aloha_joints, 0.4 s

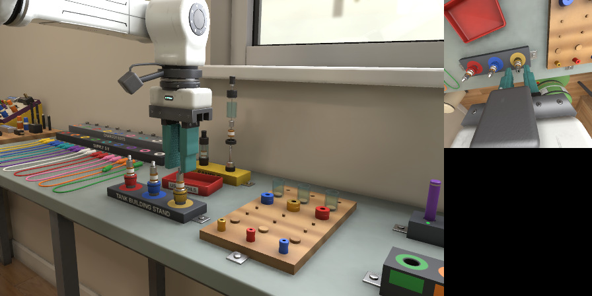R joints -97 58 91 87 -58 -88 4, 657 333 91, -1 0 -100, 7 -100 0, 25. Torso joints 505. Base. Camera 277 -80 246, 74 63 -23, 65 -76 2
[-1.692, 1.012, 1.592, 1.526, -1.010, -1.536, 0.076, 0.27, 0.505, 0.000, 0.000, 0.000]

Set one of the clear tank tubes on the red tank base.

[-1.506, 1.050, 1.514, 1.509, -1.046, -1.596, -0.055, 0.37, 0.505, 0.000, 0.000, 0.000]
